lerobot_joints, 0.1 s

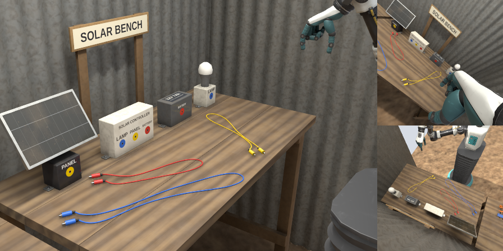R joints 55 59 111 71 -113 15, 446 -427 1217, 0 1 -100, 99 15 0, 47, tips 15 4 124, 15 88 125, 6 44 74, -10 40 67, -21 39 60. Torso joints 339. Base. Camera -70 912 1539, 56 -72 -40, -79 -62 2
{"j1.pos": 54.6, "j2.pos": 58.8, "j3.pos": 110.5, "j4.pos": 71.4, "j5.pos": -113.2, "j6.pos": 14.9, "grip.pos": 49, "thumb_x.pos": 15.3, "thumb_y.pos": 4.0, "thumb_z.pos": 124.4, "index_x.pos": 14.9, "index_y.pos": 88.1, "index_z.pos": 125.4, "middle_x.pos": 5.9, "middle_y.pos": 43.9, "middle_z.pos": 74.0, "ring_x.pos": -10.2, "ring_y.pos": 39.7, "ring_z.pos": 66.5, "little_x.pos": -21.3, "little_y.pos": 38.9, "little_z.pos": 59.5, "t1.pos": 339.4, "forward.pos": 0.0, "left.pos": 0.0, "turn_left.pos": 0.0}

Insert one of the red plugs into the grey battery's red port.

{"j1.pos": 52.9, "j2.pos": 54.3, "j3.pos": 107.0, "j4.pos": 71.1, "j5.pos": -109.9, "j6.pos": 1.9, "grip.pos": 32, "thumb_x.pos": 15.3, "thumb_y.pos": 17.0, "thumb_z.pos": 124.4, "index_x.pos": 14.9, "index_y.pos": 76.1, "index_z.pos": 125.4, "middle_x.pos": 6.0, "middle_y.pos": 43.9, "middle_z.pos": 73.9, "ring_x.pos": -10.4, "ring_y.pos": 39.9, "ring_z.pos": 67.0, "little_x.pos": -21.0, "little_y.pos": 38.8, "little_z.pos": 59.3, "t1.pos": 339.4, "forward.pos": 0.0, "left.pos": 0.0, "turn_left.pos": 0.0}
